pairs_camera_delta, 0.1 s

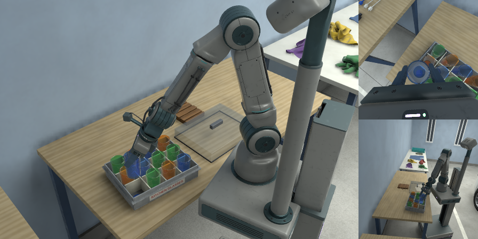R -167 130 1306, -51 64 57, 15 -59 79, 55. Base. Camera 1076, -1 -81 -59

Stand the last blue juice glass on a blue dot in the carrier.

position x=+8 y=+18 z=+8 rotation rx=-0.1 ry=+0.1 rz=+0.2 grip=-9 | base forward=+0 left=+0 turn_left=+0.0
